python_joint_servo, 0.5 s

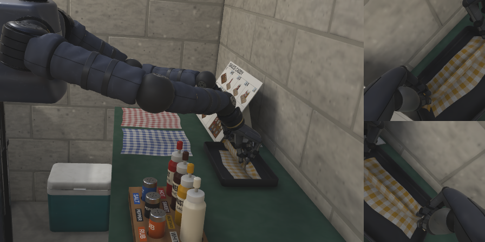R joints 77 19 -95 63 55 -47 47, 705 -76 79, 1 0 -100, 98 21 1, 0, tips 14 37 126, 24 51 126, 4 52 127, -11 43 56, -22 42 51. L joints 56 20 -54 67 37 -61 26, 701 124 78, 0 0 -100, -98 20 0, 0, tips 14 -41 126, 21 -55 127, 4 -52 127, -12 -47 122, -28 -49 109. Torso joints 784. Base. Camera 300 -1231 605, 15 93 -33, 99 -13 9
right.servo_j([1.339, 0.331, -1.659, 1.104, 0.963, -0.818, 0.824])
right.gripper.move(0.000)
right.move_thumb(0.014, 0.037, 0.126)
right.move_index(0.024, 0.051, 0.126)
right.move_middle(0.004, 0.052, 0.127)
right.move_ring(-0.011, 0.043, 0.056)
right.move_little(-0.022, 0.042, 0.051)
left.servo_j([0.976, 0.351, -0.951, 1.164, 0.641, -1.069, 0.460])
left.gripper.move(0.000)
left.move_thumb(0.014, -0.041, 0.126)
left.move_index(0.021, -0.055, 0.127)
left.move_middle(0.004, -0.052, 0.127)
left.move_ring(-0.012, -0.047, 0.122)
left.move_little(-0.028, -0.049, 0.109)
torso.move(0.784)
base.move(0.000, 0.000, 0.000)

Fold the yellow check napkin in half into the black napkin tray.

right.servo_j([1.394, 0.351, -1.620, 1.137, 1.006, -0.876, 0.787])
right.move_thumb(0.017, 0.064, 0.116)
right.move_index(0.020, 0.039, 0.121)
right.move_middle(0.005, 0.039, 0.120)
right.move_ring(-0.011, 0.044, 0.055)
right.move_little(-0.021, 0.041, 0.051)
left.servo_j([1.027, 0.358, -0.928, 1.199, 0.656, -1.131, 0.454])
left.move_thumb(0.018, -0.066, 0.116)
left.move_index(0.020, -0.040, 0.120)
left.move_middle(0.004, -0.044, 0.122)
